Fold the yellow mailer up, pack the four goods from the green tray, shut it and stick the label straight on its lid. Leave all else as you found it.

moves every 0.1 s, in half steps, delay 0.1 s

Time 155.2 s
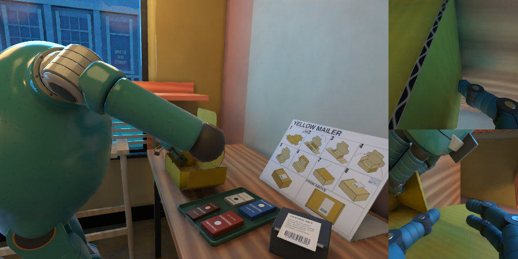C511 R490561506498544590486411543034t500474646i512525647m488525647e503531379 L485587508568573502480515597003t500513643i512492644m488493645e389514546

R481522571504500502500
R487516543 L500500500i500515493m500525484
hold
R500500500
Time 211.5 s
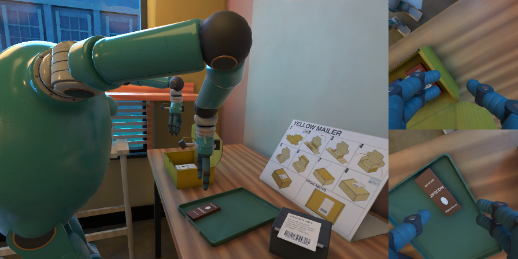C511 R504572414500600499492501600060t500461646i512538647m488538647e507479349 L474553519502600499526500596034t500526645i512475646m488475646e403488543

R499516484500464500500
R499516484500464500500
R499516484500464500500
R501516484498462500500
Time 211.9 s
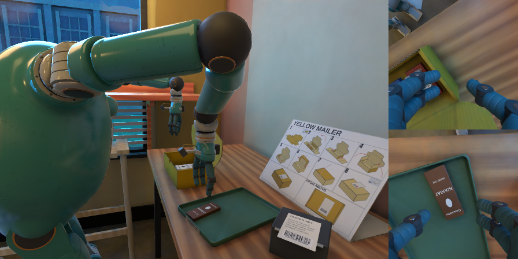C511 R504576410500600500462500593060t500461646i512538647m488538647e506480346 L474553519502600500526500596034t500526645i512475646m488475646e403488543

R501518484498464500500
R501516486500466500500
R499508492500478500500
R498502496
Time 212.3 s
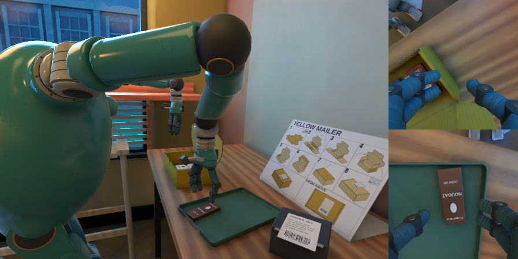C511 R504580407500600500440500580060t500461646i512538647m488538647e506481345 L474553519502600500526500596034t500526645i512475646m488475646e403488543

hold
hold
R500518500t500502500i500498500m500498500
R500536500t500506499i500495499m500495499
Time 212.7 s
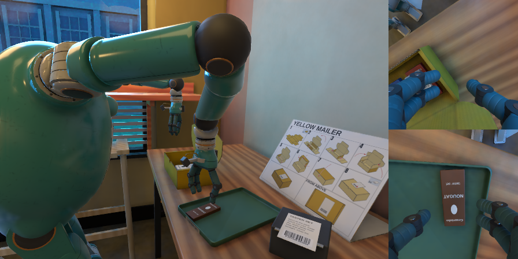C511 R504580407500600499439501579060t500461646i512538647m488538647e506482345 L474553519502600500526500596034t500526645i512475646m488475646e403488543

R500542500t500502500i500498500m500498500
R500538500502502500500t500506499i500495499m500495499e507514513
R500530498t500499500i500501500m500501500
R500522500i500501500m500501500
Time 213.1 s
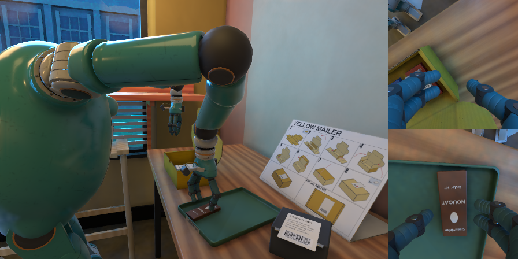C511 R504588407500600499439500580053t500465645i512535646m488535647e507485347 L474553519502600500526500596034t500526645i512475646m488475646e403488544

R500520502
R500520500
R500512500
R500504500
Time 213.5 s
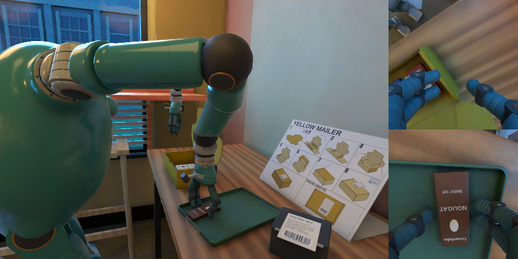C511 R504593407500600500440500580054t500464645i512535646m488535646e508488349 L474553519502600500526500596034t500526645i512475646m488475646e403488544

hold
hold
Rt500504500i500495500m500495500
hold
Rt500505500
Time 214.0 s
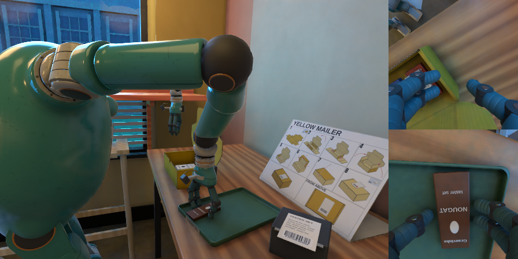C511 R504593407500600500440500580049t500467645i512533646m488533646e508488349 L474553519502600499526500596034t500526645i512475646m488475646e403488544

Rt500504500i500496500m500495500
Rt500504500i500496500m500495500
Rt500504500i500496500m500495500
Rt500504500i500496500m500495500
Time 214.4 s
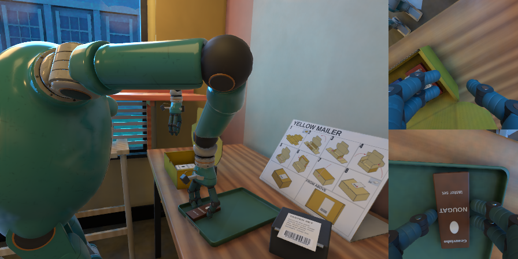C511 R504593407500600500440500580041t500471645i512529646m488529647e508488349 L474553519502600499526500596034t500526645i512475646m488475646e403488544

Rt500499500i500496500m500501500
Rt500502500i500499500m500499500
Rt500506498i500497499m500495499
Rt500511497i500494498m500492498
Rt500511497i500493498m500491498
Ri500492498
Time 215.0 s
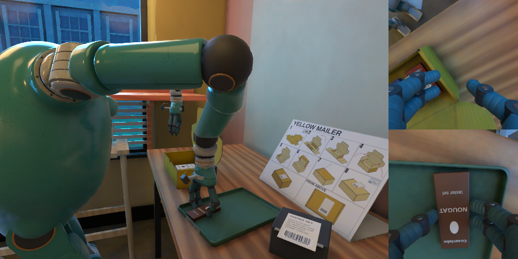C511 R504593407500600500440500580038t500472645i512528646m488528646e508488349 L474553519502600500526500596034t500526645i512475646m488475646e403488544

Ri500492499
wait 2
R500466502500502500500
R500434504500508500500
R501432510500520500500
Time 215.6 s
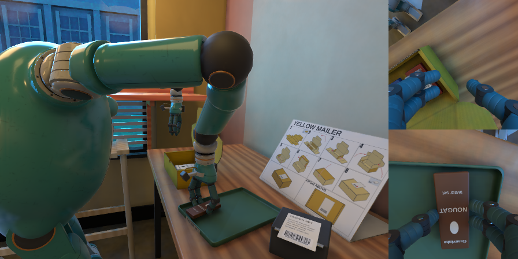C511 R504588407500600500441500581037t500473645i512527646m488527646e508486348 L474553519502600499526500596034t500526645i512475646m488475646e403488544

R499450514498532502500
R501466516500538502500
R501476516500538500500
R501480518500538500500
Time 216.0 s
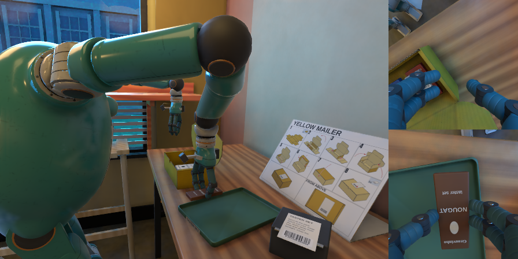C511 R504578410500600500464500593037t500473645i512527646m488527646e507481346 L474553519502600499526500596034t500526645i512475646m488475646e403488544

R501480518500538500500
R501480518500538500500e503488512
R501480518500538500500
R500480522500540500500
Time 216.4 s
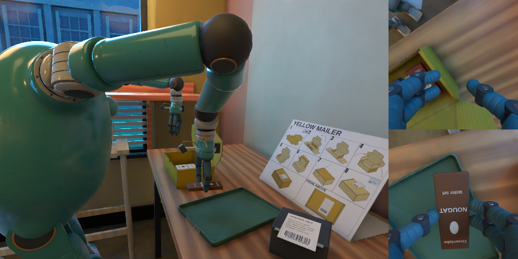C511 R504574414500600500489500599037t500473645i512527646m488527646e507480348 L474553519502600500526500596034t500526645i512475646m488475646e403488544

R498480524500538500500
R497476536500538500500
R496474548500534500500
R491478572
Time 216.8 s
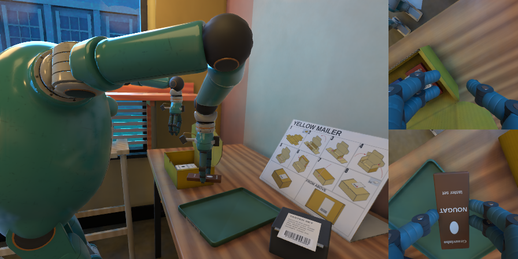C511 R504569420500600499517501598037t500473645i512527646m488527646e508478353 L474553519502600500526500596034t500526645i512475646m488475646e403488544

R485482591500498500500e516500585
R481488593500480500500e514502589
R482494583500466500500e508504581
R482502575500462500500e505512575
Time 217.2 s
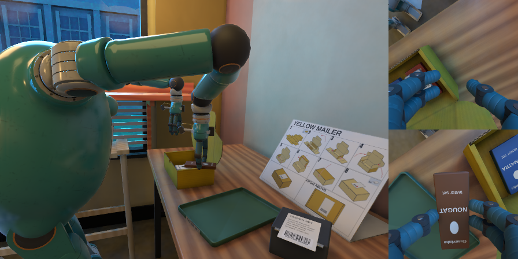C511 R501566439500600499512501599037t500473645i512527646m488527646e511478369 L474553519502600500526500596034t500526645i512475646m488475646e403487543

R486498579502462498500e499510574
R484500585502462500500e494512580
R481504591500462500500e490514587
R479510595500466500500e485520593
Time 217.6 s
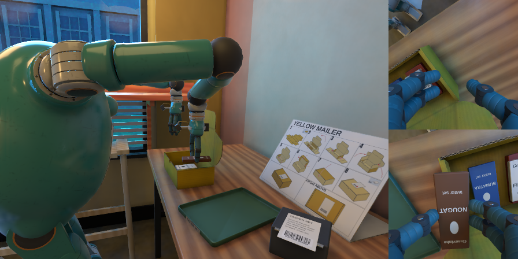C511 R497566459500600499480501598037t500473645i512527646m488527646e511482391 L474553519502600500526500596034t500526645i512475646m488475646e403488543

R479522593502472500500e479526589
R485548565502484500500
R494572532502492498500
R499586508
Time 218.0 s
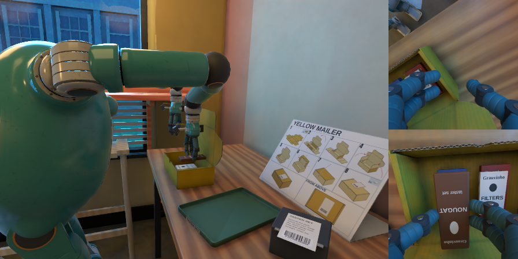C511 R494576473500600500467500594037t500473645i512527646m488527646e507490405 L474553519502600500526500596034t500526645i512475646m488475646e403488543

R502578500
R500556498
R500536500
R500516500500500500500
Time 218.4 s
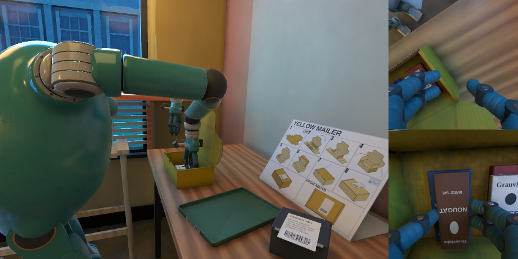C511 R494588473500600500466500594037t500473645i512527646m488527646e506497407 L474553519502600500526500596034t500526645i512475646m488475646e403488543

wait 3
Rt500507499i500494499m500494499
R500502500t500502500i500498500m500498500
Rt500499500i500501500m500501500
Rt500498500i500502500m500502500
Rt500497500i500503500m500503500
Rt500496500i500504500m500504500
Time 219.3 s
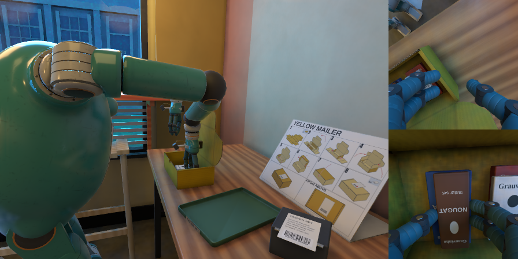C511 R494589473500600500466500594040t500472645i512529647m488529647e506498407 L474553519502600500526500596034t500526645i512475646m488475646e403488543

Rt500494500i500504500m500504500
Rt500493501
hold
Rt500498500
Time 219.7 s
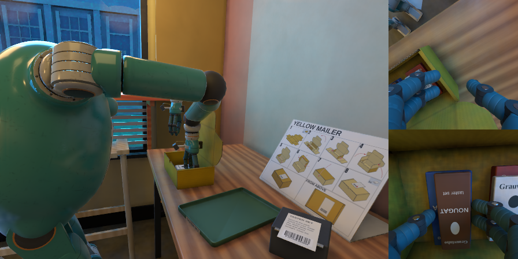C511 R494590473500600500466500594049t500466645i512533647m488533646e506499407 L474553519502600499526500596034t500526645i512475646m488475646e403488543

R500492500
R500458500e504468496
R500418498t500501500
R501400492500496500500
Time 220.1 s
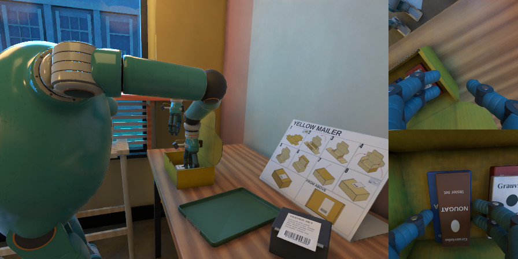C511 R494583473500600500466500594052t500464645i512533647m488533646e507492406 L474553519502600500526500596034t500526645i512475646m488475646e403488543

R505404484498488500500
R512422471498478500500
R519440461500470502500
R521456453500466502500e512468449
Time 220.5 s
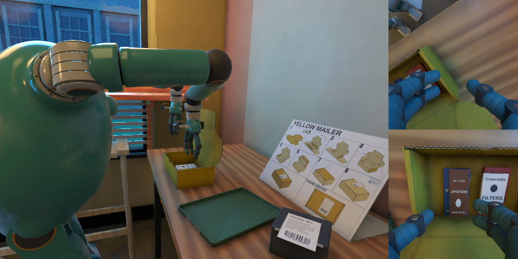C511 R495566470500600500458500591051t500465645i512533647m488533646e508484400 L474553519502600499526500596034t500526645i512475646m488475646e403488543

R521462453500464500500
R521468455498464500500
R519470461498468500500
R512482475500482500500
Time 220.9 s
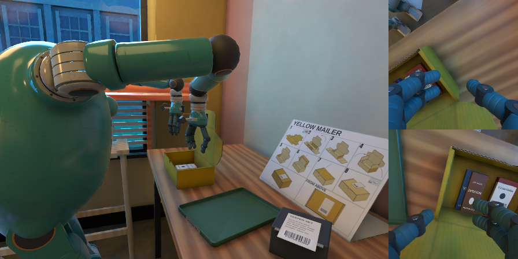C511 R500557460500600500436500577051t500465645i512533647m488533646e511478389 L474553519502600500526500596034t500526645i512475646m488475646e403488544

R505494490500494500500
hold
hold
hold
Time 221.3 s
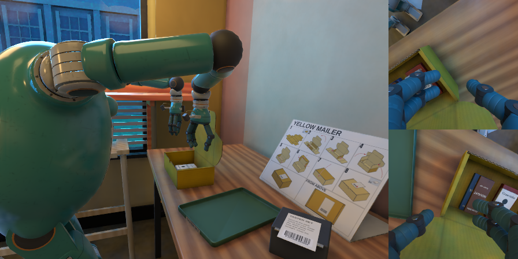C511 R501555457500600500430500571051t500465645i512533647m488533646e511477385 L474553519502600500526500596034t500526645i512475646m488475646e403488544

hold
B498502498
B492509493
B485517487
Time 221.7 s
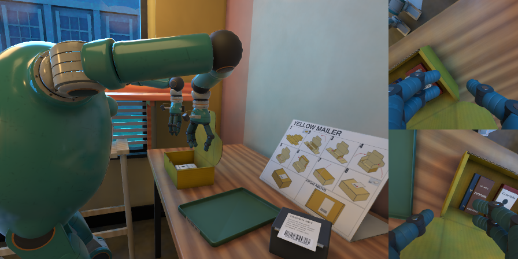C511 R500556456499600500431500572051t500465645i512533647m488533646e509477385 L474553519502600500527500596034t500526645i512475646m488475646e402488544

B479524481
B476528479
B477527480
B482521484
